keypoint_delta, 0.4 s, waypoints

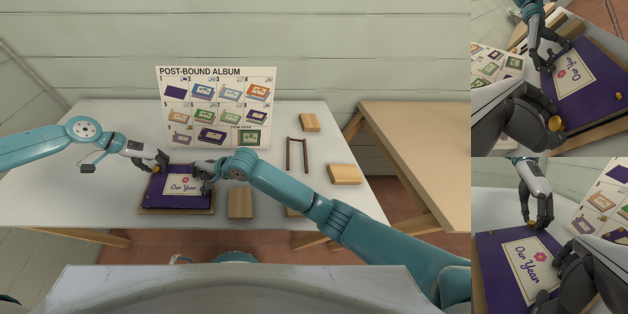R -132 497 241, -41 86 -29, -58 0 82, 29, tips 16 17 107, 16 77 107, 7 44 74. L -284 479 295, -1 100 -1, -97 -1 -25, 29, tips 16 -24 124, 23 -69 125, 6 -68 125. Base. Head 0 54. Camera 1363, 0 81 58, 100 0 0

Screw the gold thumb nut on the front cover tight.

R500502500503500497498499504t499500500i500500500m500500500 L500500499519499479483499522t500500500i500499500m500500500 B500500500
